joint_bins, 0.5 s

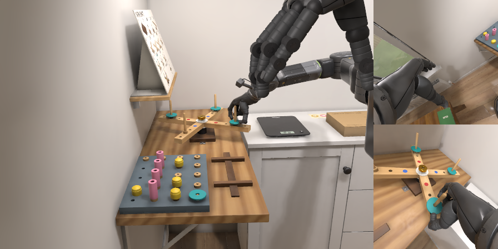R joints 92 99 -95 116 -129 65 -88, 398 -540 83, 23 13 -96, 50 -87 0, 31, tips 15 16 108, 15 79 109, 6 45 63, -10 43 56, -22 42 51. L joints 11 127 32 102 120 -80 30, 364 328 443, 0 0 -100, -100 0 0, 96, tips 15 12 123, 21 -106 124, 4 -106 125, -13 -107 122, -28 -104 102. Torso joints 264. Base. Camera 472 685 526, 10 -93 -34, -100 -8 -5

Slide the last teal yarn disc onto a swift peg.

142 122 166 132 156 172 107 97 128 127 130 128 129 130 128 127 134 128 126 135 128 126 133 128 128 128 128 128 128 128 255 128 128 128 128 128 128 128 128 128 128 128 128 128 128 128 128 128 128 128
